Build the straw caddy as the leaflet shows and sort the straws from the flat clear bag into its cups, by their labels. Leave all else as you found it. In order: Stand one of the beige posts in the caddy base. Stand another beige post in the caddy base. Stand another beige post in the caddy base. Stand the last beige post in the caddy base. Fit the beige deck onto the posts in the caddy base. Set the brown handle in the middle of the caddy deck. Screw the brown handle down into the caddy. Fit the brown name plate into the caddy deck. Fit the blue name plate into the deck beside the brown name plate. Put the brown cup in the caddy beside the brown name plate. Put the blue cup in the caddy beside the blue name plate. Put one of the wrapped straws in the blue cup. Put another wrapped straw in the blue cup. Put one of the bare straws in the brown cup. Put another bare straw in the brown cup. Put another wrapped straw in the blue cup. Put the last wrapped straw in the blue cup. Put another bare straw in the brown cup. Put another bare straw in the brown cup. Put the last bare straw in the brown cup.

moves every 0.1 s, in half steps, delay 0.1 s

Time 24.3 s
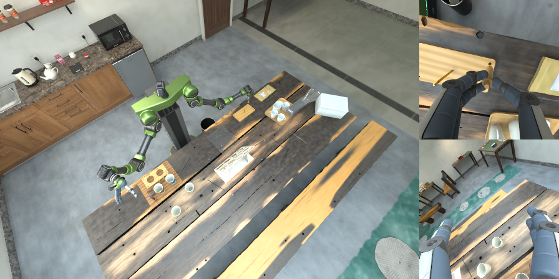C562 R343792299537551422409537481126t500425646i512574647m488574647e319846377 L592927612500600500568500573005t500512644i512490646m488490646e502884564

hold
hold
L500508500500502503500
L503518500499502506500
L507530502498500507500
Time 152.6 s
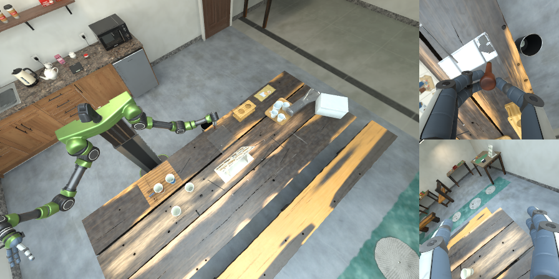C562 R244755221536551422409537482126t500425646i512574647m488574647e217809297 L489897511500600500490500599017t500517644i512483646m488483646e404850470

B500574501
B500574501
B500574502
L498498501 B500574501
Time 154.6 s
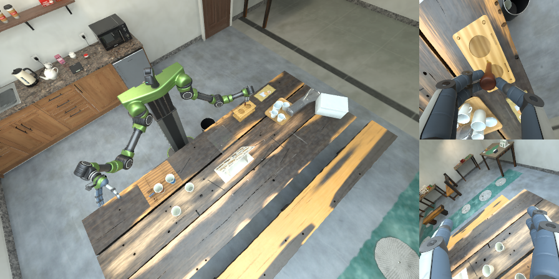C562 R336755292537551423409537480126t500425646i512574647m488574647e311809370 L577897585500600499489501599017t500517644i512483646m488483646e496850545

hold
hold
hold
hold
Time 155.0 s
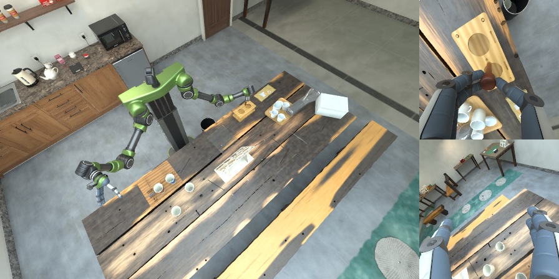C562 R337755293537551423409537480126t500425646i512574647m488574647e313809371 L578897586500600499489500599017t500517644i512483646m488483646e497850547

hold
hold
L500506497
L500512490
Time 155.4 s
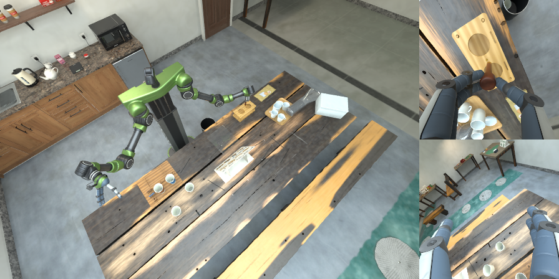C562 R337755293537551423409537480126t500425646i512574647m488574647e313809371 L578897586500600500489500599017t500517644i512483646m488483646e497849547

L499524488
L499532491
L498532497
L499526498
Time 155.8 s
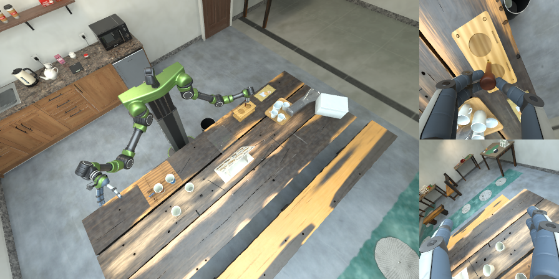C562 R337755293537551423409537480126t500425646i512574647m488574647e313809371 L578901584500600500489500599017t500517644i512483646m488483646e497850546

L498516501
hold
L498502501
hold
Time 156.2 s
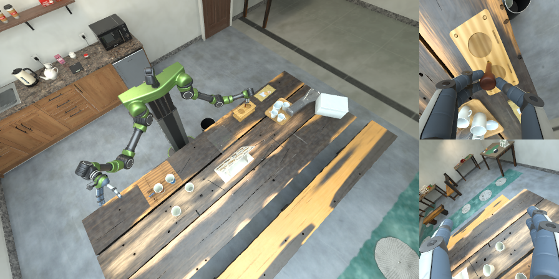C562 R337755293537551423409537480126t500425646i512574647m488574647e313809371 L578904584500600499489500599017t500517644i512483646m488483646e497850546

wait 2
L498502501
L496506501499500498500
L496510501
L494512499
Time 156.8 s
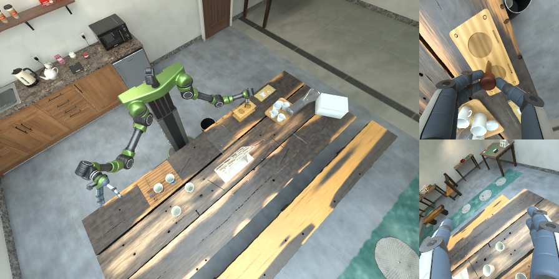C562 R337755293537551423409537480126t500425646i512574647m488574647e313809371 L578904584500600499489501599017t500517644i512483646m488483646e497850546

L496512501499500498500
L496512501
L498512501499500498500
L498512501
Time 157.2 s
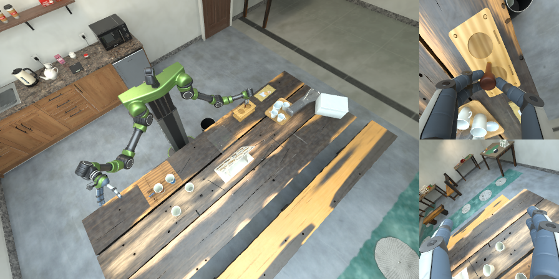C562 R337755293537551423409537480126t500425646i512574647m488574647e313809371 L578906584501600499489501599017t500517644i512483646m488483646e496851546

L498512501
L498512501
L498512501
L498512501
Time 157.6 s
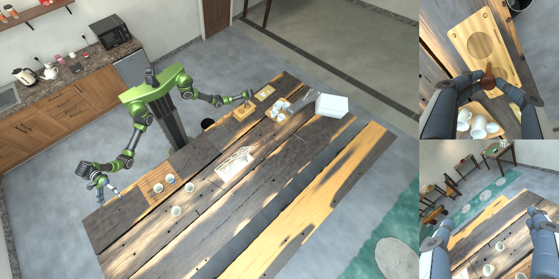C562 R337755293537551423409537480126t500425646i512574647m488574647e313809371 L578909584501600498489502599017t500517644i512483646m488483646e496851546

hold
hold
L498498501
hold
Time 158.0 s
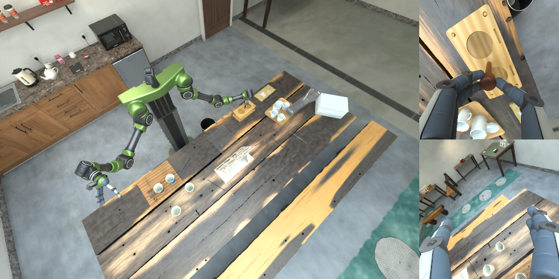C562 R337755292537551423409537480126t500425646i512574647m488574647e313809371 L578909584501600499489501599017t500518644i512483646m488483646e496851546

hold
hold
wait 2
L498500501500518500500t500481492
L498502501500542500500
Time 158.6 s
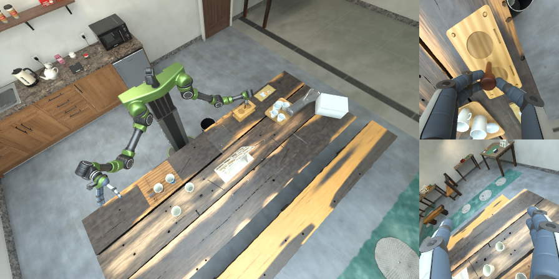C562 R337755293537551423409537480126t500425646i512574647m488574647e313809371 L578909584501600499489502599017t500518644i512483646m488483646e496851546

L498502501500574500500t500482494i500517493m500517493
L500502500500600500500
L499502498500620500500
L499502498499630498500t500482493i500516493
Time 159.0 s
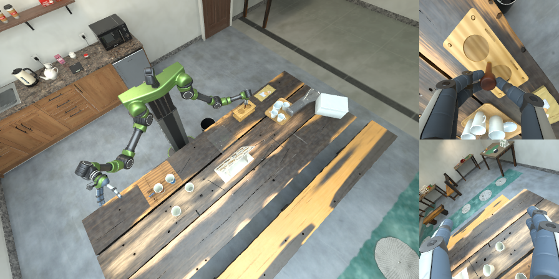C562 R337755293537551423409537480126t500425646i512574647m488574647e313809371 L578909584500600498521502598017t500518645i512484646m488484646e491856545

L499502498500622497500m500516493
L500502500500604497500t500486495i500512495m500512495
L498502501500568497500t500495499i500504499m500504499
Lt500501500i500499500m500499500
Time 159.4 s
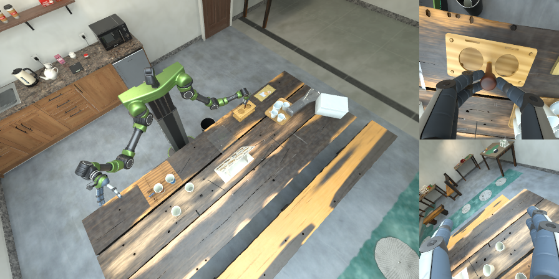C562 R337755293537551423409537480126t500425646i512574647m488574647e313809371 L578909583499600499577502564018t500518645i512484646m488484646e484862546

L498502501t500502500i500498500m500498500
Lt500503500i500497500m500497500
Lt500504500i500496500m500496500
Lt500505500i500495500m500495500
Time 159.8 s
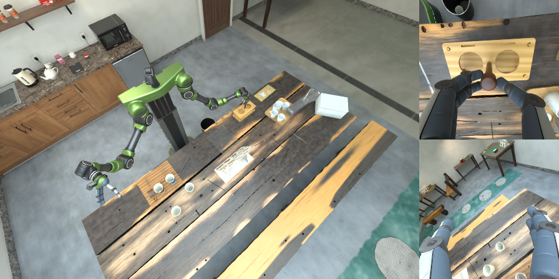C562 R337755293537551423409537480126t500425646i512574647m488574647e313809371 L578909583500600499586501551022t500521645i512482646m488482646e482863547

Lt500503500m500496500
Lm500497500
hold
hold
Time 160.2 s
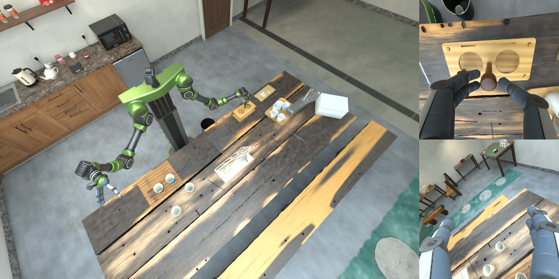C562 R337755293537551423409537480126t500425646i512574647m488574647e313809371 L578910583500600499586501551032t500525645i512476646m488476646e482863547

hold
L498498501500498500500
L498498501500476503500
L498496504498450504500
L498496504495420506500
L496496505493400508500
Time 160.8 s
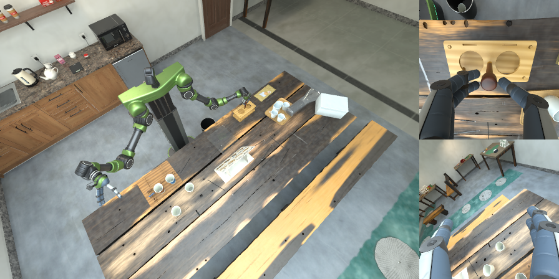C562 R337755293537551423409537480126t500425646i512574647m488574647e313809371 L578909583499600498580502560032t500525645i512476646m488476646e484862547

L496498505489384508500
L496498505488372507500
L498498507485364503500
L496496505484360502500
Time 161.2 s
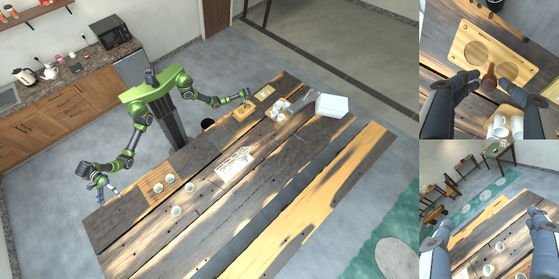C562 R337755293537551423409537480126t500425646i512574647m488574647e313809371 L578909584498600491533510594032t500525645i512476646m488476646e491856547

L494496505483358497500
L492496503484360495500
L491498501485368493500
L491498501487378492500
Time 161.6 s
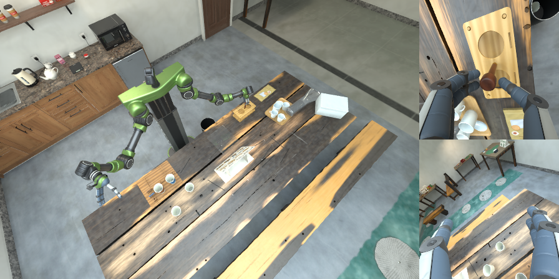C562 R337755293537551423409537480126t500425646i512574647m488574647e313809371 L577909584509598483458519589032t500525645i512476646m488476646e498848551

L493498500491392491500
L494498499494408492500t500496500i500503500m500503500
L496498501496438495500t500488500i500511500m500511500
hold
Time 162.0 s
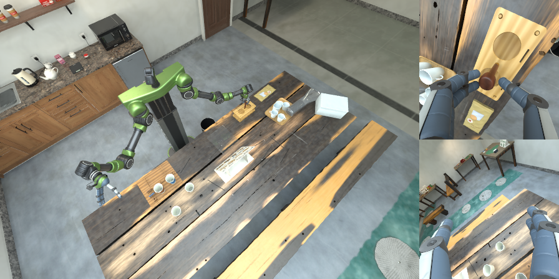C562 R337755293537551423409537480126t500425646i512574647m488574647e313809371 L577909584524596488415526545031t500524645i512477646m488476646e497847553

Lt500500499i500499500m500500499
Lt500495496i500503498m500505497
Lt500487493i500509496m500511495
Lt500489495i500508496m500510496
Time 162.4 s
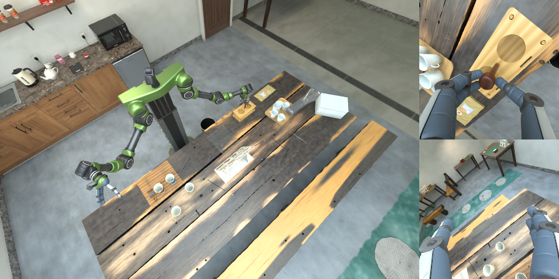C562 R337755293537551423409537480126t500425646i512574647m488574647e313809371 L577909584526596491410527532022t500519645i512481647m488479647e497847553

Lt500489497i500510497m500512497
hold
hold
L498498501m500512496
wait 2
L500502503499500498500
L500504503499502498500
